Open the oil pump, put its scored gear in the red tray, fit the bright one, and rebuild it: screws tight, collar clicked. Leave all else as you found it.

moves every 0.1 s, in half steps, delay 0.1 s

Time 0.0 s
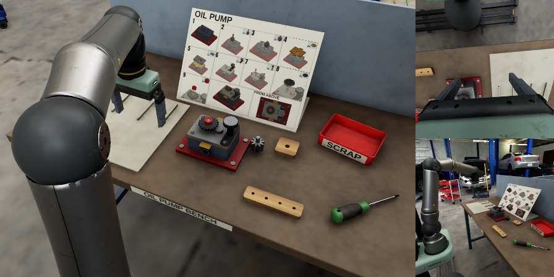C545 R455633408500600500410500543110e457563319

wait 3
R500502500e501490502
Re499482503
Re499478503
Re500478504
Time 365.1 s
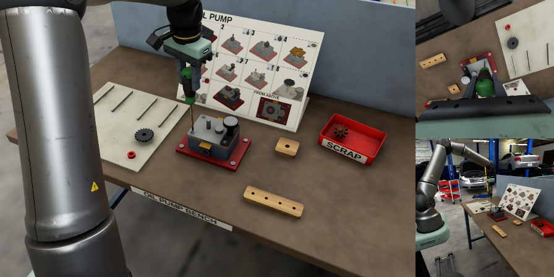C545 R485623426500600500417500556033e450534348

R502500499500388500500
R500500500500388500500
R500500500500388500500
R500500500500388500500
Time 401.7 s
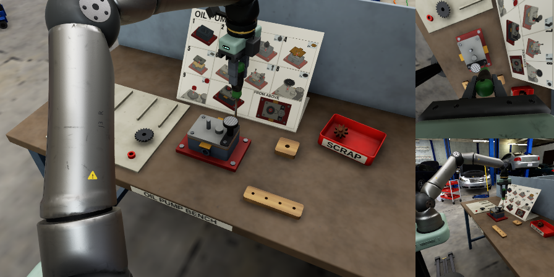C545 R515623432500600500570500571032e453552368

R500496500499568498500
R500488500499516498500
R500488500500458500500
R498496501500412500500e513484489
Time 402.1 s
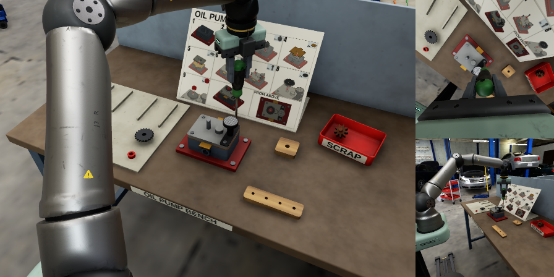C545 R515622432500600500589500545032e451554370

R500500500500392500500
R500500500500388500500
R501498497500388500500
R499498498500388500500e520484486
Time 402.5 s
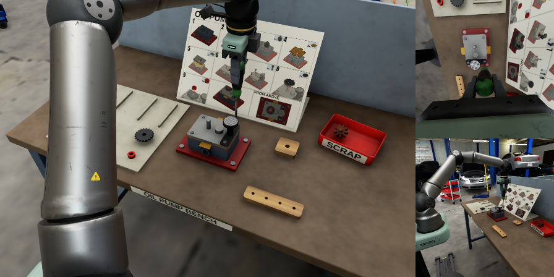C545 R515622432500600500529500596032e455549366

R500498500500388500500
R500500500500388500500
R502500499500388500500
R500500500500388500500
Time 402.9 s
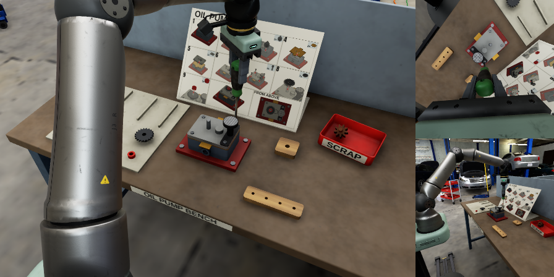C545 R515622432500600500447500585032e460546363

R500500500500388500500e520490490
R502500499500388500500
R500500500500388500500
R500498500500388500500
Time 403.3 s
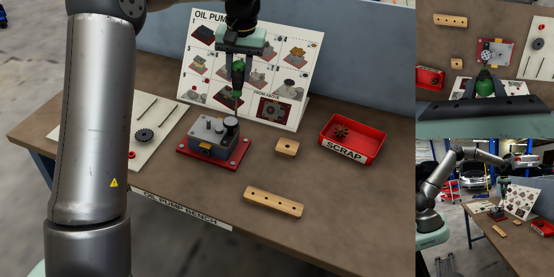C545 R515622432500600500401500515032e465543360

R500498500499388498500
R501500502500388500500
R500502500500388500500e518494491
R502500499500388500500
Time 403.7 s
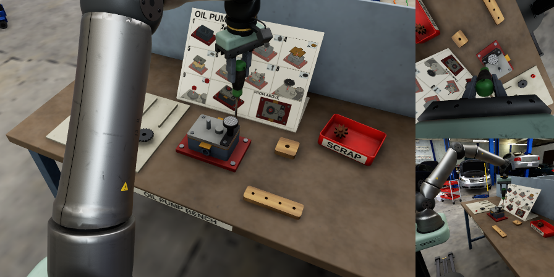C545 R516622432500600500431500427032e471541356

R500498500500388500500
R501500502500388500500
R498500501500388500500
R498500501500396500500
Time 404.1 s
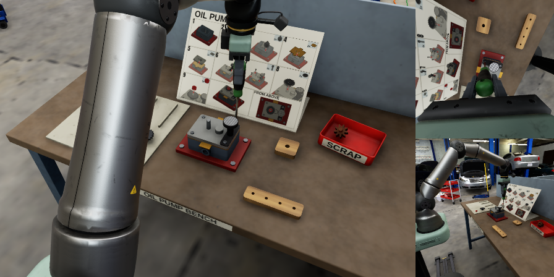C545 R516622432500600500499500400032e475540355

R500506500500436500500e507500497
R500514500
hold
R502504499500500500500
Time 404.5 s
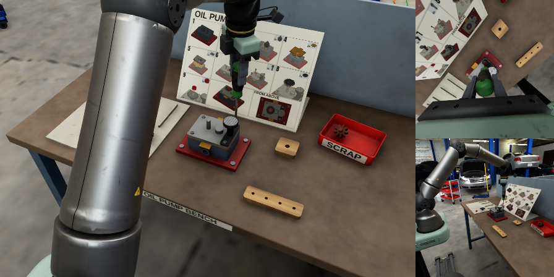C545 R515623432500600500538500407032e478540354

hold
hold
R500504500500548500500
R500504500500596500500
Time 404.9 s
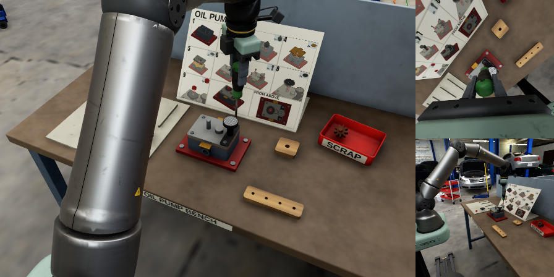C545 R515623432500600500534500406032e478540354

R500504500500612500500
R500506500500614500500
R500506500500614500500e471506514
R500506500500614500500
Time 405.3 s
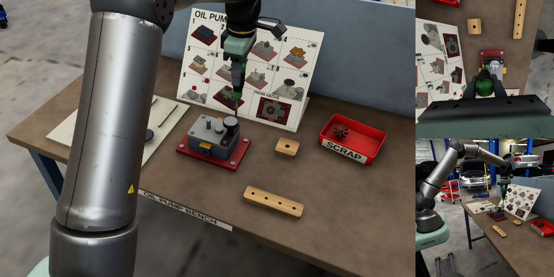C545 R516623432500600500444500417032e473541356

R498506501499616498500
R498506501500616500500
R500506500500614500500
R500506500500614500500e470512516
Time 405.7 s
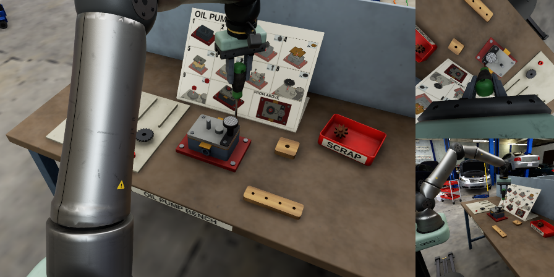C545 R515623432500600500402500478032e469542358

R500506500500614500500
R498506501499614498500
R499506503500616500500
R501506502500616500500
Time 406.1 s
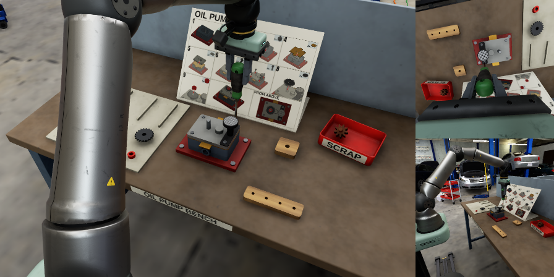C545 R515623432500600500419500559032e463544361

R501506502500614500500e471518518
R498506501499614498500
R498506501499614498500
R500506500500614500500
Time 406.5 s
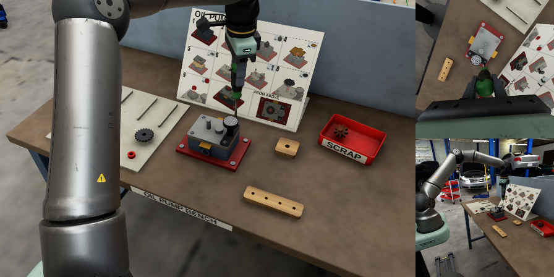C545 R515623432500600500492500600032e458547364

R501506502500614500500e474526521
R501506502497616499500
R499506503499616498500
R500504500499606498500
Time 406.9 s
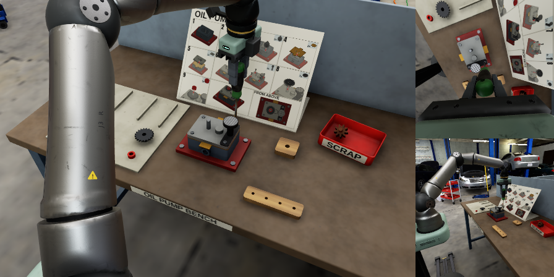C545 R515623432500600500570500571032e453552368

R500496500499566498500
R500488500500518500500
R500488500500458500500e505492496
R500496500500410500500e512486491
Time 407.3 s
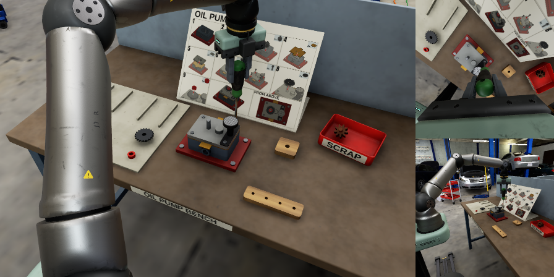C545 R515622432500600500590500544032e451554369

R500500500500392500500
R501498497500390500500
R500498500500388500500
R500500500500388500500
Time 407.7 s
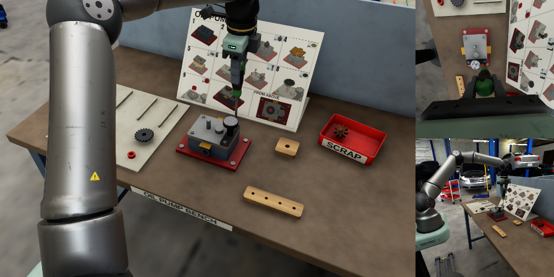C545 R515622432500600500529500596032e454550367

R500500500500388500500e520484486
R499500498500388500500
R500500500500388500500
R502500499500388500500
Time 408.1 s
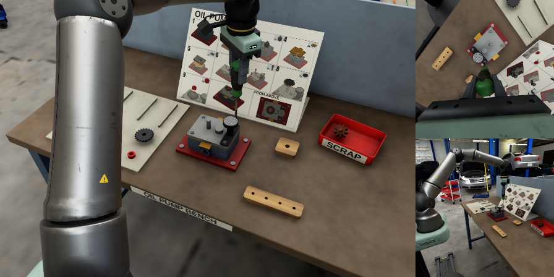C545 R515622432500600500447500585032e459546363

R502498499500388500500e521490487
R500498500500388500500
R500500500500388500500
R500500500500388500500
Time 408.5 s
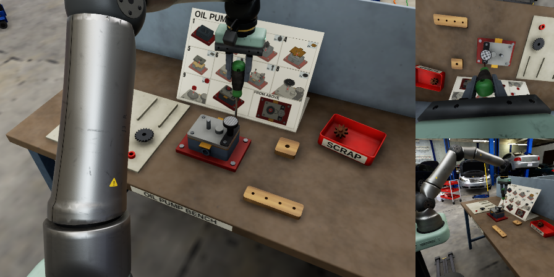C545 R515622432500600500401500515032e465543360

R501500502500388500500
R501498502500388500500e520494490
R500500500500388500500
R500502500500388500500
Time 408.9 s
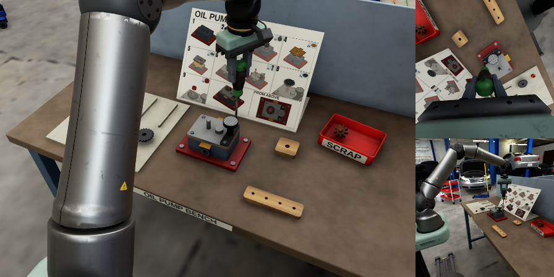C545 R516622432500600500424500435032e470541357

R500500500500388500500
R500498500502388499500
R498498501502388499500e518496491
R500502500500396500500
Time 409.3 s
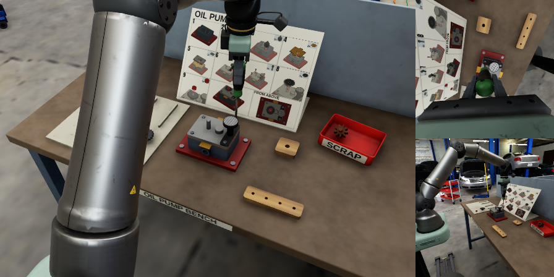C545 R515622432500600500499500400032e475540354

R499508503500436500500
R502512499500478500500
R499510498
hold
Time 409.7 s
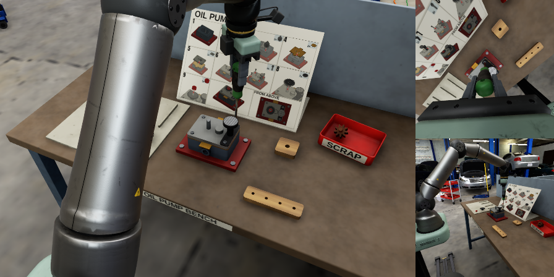C545 R515623432500600500538500408032e478540354

hold
R500506500500550500500
R500506500500598500500
R500508500500614500500
R500508500500616500500e472506515
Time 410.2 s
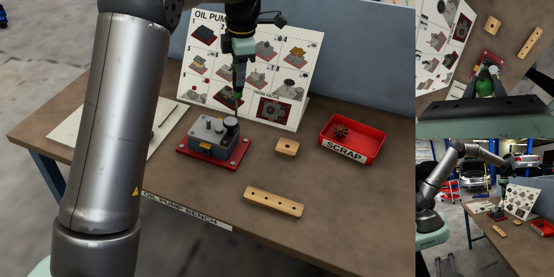C545 R515623432500600500493500400032e475541355

R500508500500616500500e470508516
R499508503500616500500e472508515
R501508502500616500500e474508517
R500508500500616500500e474508515
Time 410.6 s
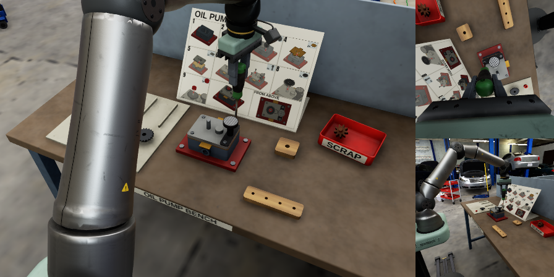C545 R515623432500600500419500441032e469542358

R498508501500616500500
R498508501500616500500
R499508503500616500500
R500508500500616500500
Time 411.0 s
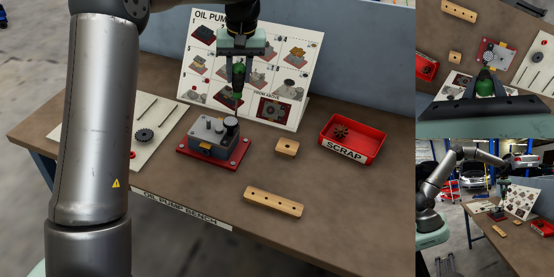C545 R515624432500600500401500513032e465543360

R500508500500616500500e469516519
R501508502500618500500
R499508503499618498500
R498508501499616498500
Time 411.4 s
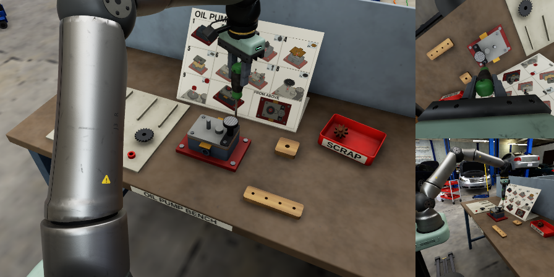C545 R515624432499600500446499584032e460546363

R500508500499616498500
R501508502500618500500e471526520
R501508502500618500500
R499508503499618498500
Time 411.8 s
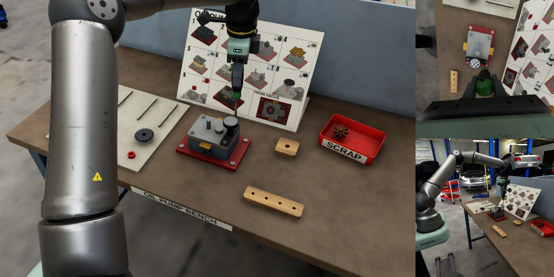C545 R515624432499600501528500596032e455550367

R498510501499620498500
R500510500500616500500e476528520
R501510502500590500500
R501510502498562501500
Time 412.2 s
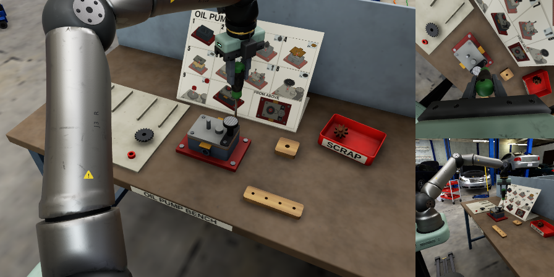C545 R515624432500600501590500543032e450555370

R500500500500480500500
hold
hold
hold
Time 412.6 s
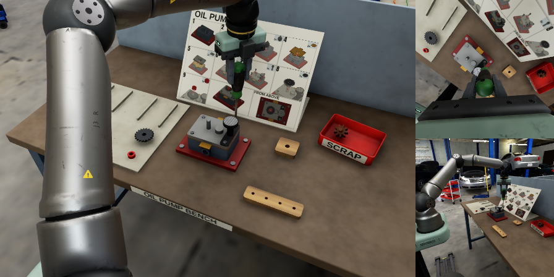C545 R515624432499600501592500540032e450555370

hold
R501498502
R499496503499502498500
R499494503499508498500
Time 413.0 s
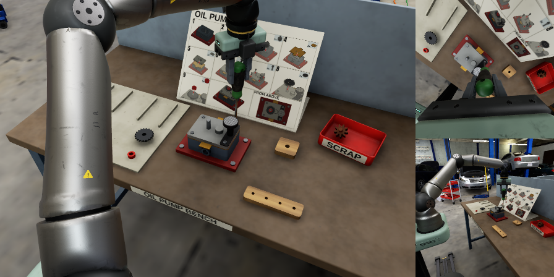C545 R515623432500600500592500539032e450555370

R500492500500512500500
R500496500500508500500
hold
hold
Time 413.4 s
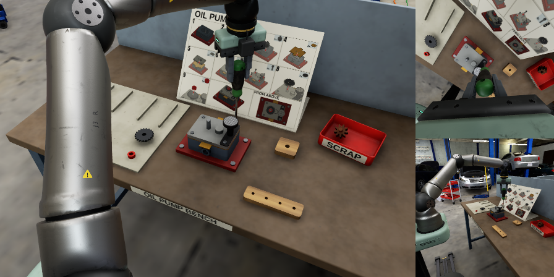C545 R515622433500600500594500534032e450555370

hold
R500488500
R500474500
R501450497500502500500
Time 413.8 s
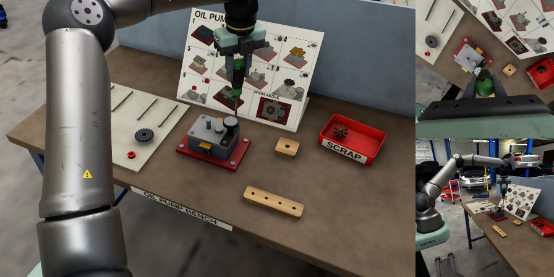C545 R515621433500600500594500534032e450555370

R506432493502504499500
R521434470513510499500e496462467
R537450447525516497500
R549484429531522496500
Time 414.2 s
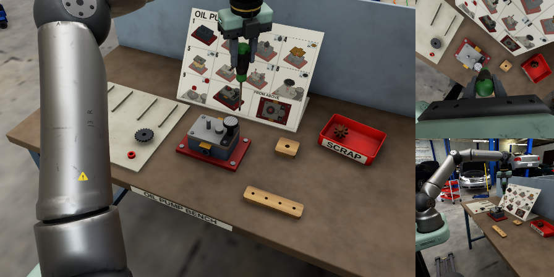C545 R519607427502600510596496526032e449546362

R555516422533526496500
R557532422534526493500
R556534420534526493500e503456441
R558532417533526496500
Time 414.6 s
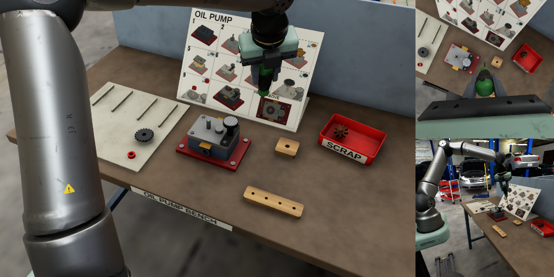C545 R530611411509595531599488508032e448536351

R558532419533526496500
R558532419535526495500
R558532419534526493500e552466436
R559530416534526493500e555476448
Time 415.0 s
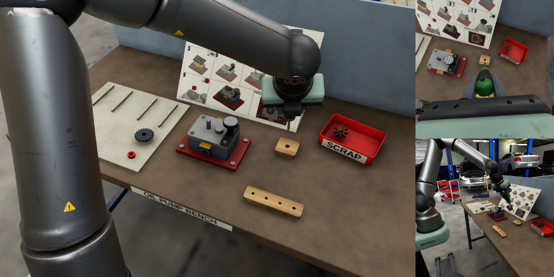C545 R543619393521583552598486484032e455527337

R558532417533526496500e554490472
R556536420535524495500e555508508
R556540424536524494500e560526543
R557546426538524492500e577546569
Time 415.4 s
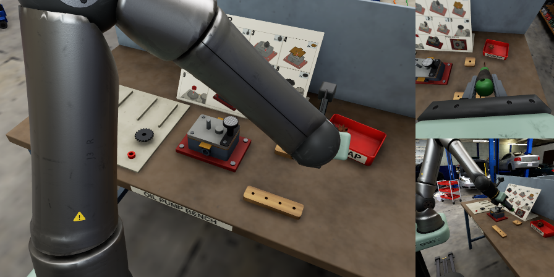C545 R555626375535566566592489462032e467525332

R554554429537522490500e601568581
R549566438536518488500
R543576445536516488500
R534584454535514486500
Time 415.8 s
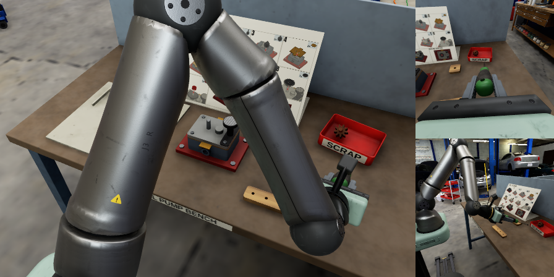C545 R566640361550543575584495447032e489539348

R527590464535510484500e646634516
R516594476532506483500e644628473
R511594485530504484500e634616441
R505586491523502487500e607602434
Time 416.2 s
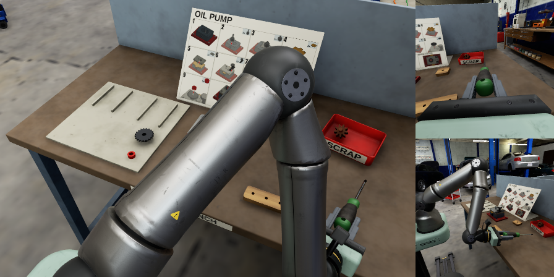C545 R571660354560517579580499440032e521567350

R501574497515500490500e578584441
R498554501509498494500e550556452
R498538501e531530460
R499524503e519514471
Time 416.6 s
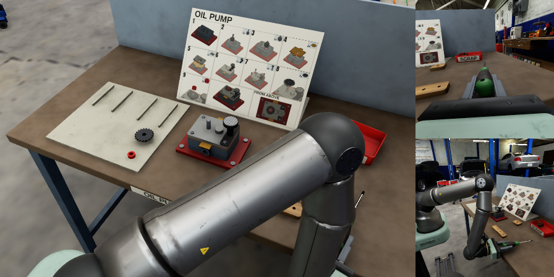C545 R572675353561505579579500439032e539586337

R500514500e513508478
R500510500e510504481
R500506500e509502484
Re505500490
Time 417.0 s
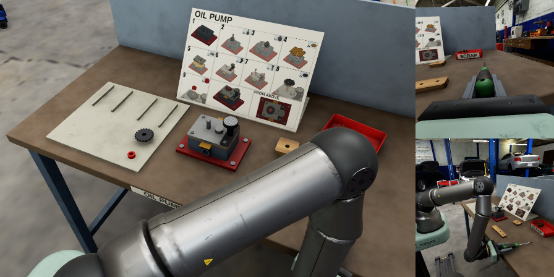C545 R572678353560505580580500440032e543588330

hold
hold
hold
hold
R500500500500500500516
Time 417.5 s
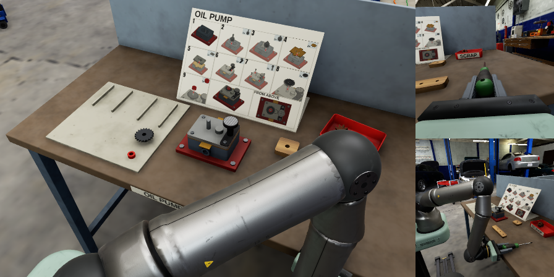C545 R572678353560505580580500440032e543588330

hold
hold
hold
hold
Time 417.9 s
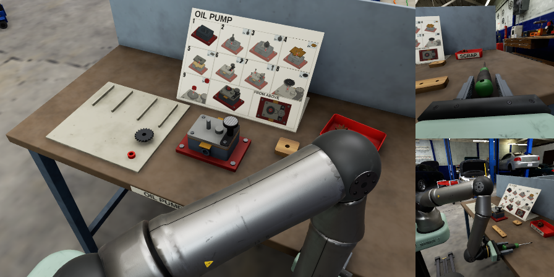C545 R572678353560505580580500440048e543588330

hold
R500500500494500502500e498488494
R500500500488500507500e495470487
R501500502482500514500e488446485
R503502501474500521500
